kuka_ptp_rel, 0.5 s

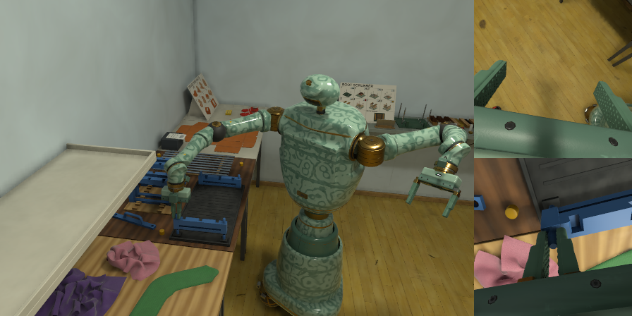R joints 98 25 -107 45 -100 83 138, 672 -267 111, 11 7 -99, -59 81 0, 11. L joints 87 147 -63 130 140 -70 -9, 243 526 343, 63 0 -78, -18 -97 -15, 110. Torso joints 289. Base. Camera 1374 756 1004, -64 -62 -46, -70 71 2

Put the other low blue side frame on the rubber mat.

R: PTP_REL {A1 -0.85, A2 -0.17, A3 0.36, A4 -0.70, A5 0.30, A6 -0.68, A7 0.60}
R: GRIP(0.0)
